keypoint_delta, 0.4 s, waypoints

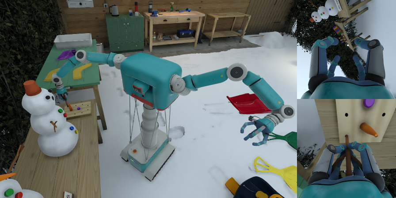R -753 905 1130, 3 100 -3, -48 -1 -88, 5, tips 0 -9 123, 14 0 123, 0 9 123, -6 0 123. L 493 611 482, -82 42 -40, 22 86 45, 56, tips 0 34 123, 34 0 123, 0 -35 123, -35 0 123. Base. Camera 1028, 1 62 78, 100 -1 0

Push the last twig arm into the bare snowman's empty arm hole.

R499471501498501495502501503t500526477i459500461m500460460r539500460 L500500500501504502499496498t500499500i500500500m500500500r499500500 B500500500
